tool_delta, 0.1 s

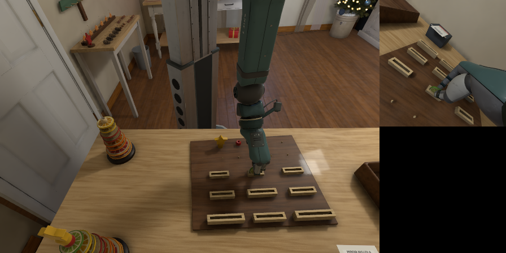R 168 517 316, 7 100 0, 1 0 -100, 0, tips 15 35 124, 17 53 126, 6 44 74. Base. Camera 564, -5 71 70, 100 7 0

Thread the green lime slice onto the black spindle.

R500500500500500500501t500504498i500495499m500500500 B500500500
